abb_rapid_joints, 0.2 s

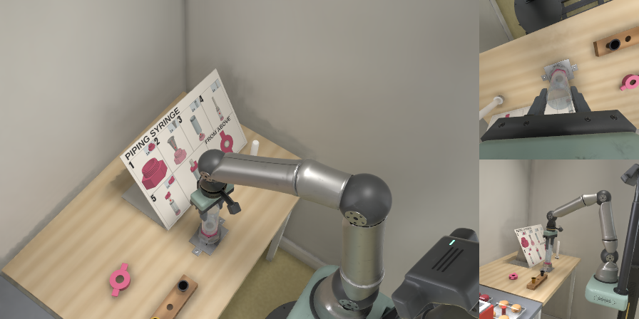R joints -10 9 -5 113 1 59 17, 458 39 169, -1 1 -100, 23 97 0, 45. Torso joints 428. Camera 147 532 1300, 25 -50 -83, -83 -56 8
MoveAbsJ [-9.8,8.7,-5.2,112.7,1.4,59.0,17.1], vmax, fine, tool0;
g_MoveTo 45.5;
Set_torso [427.6];

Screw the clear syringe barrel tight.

MoveAbsJ [-12.1,8.7,-7.6,113.0,1.4,58.4,44.0], vmax, fine, tool0;
g_MoveTo 39.5;
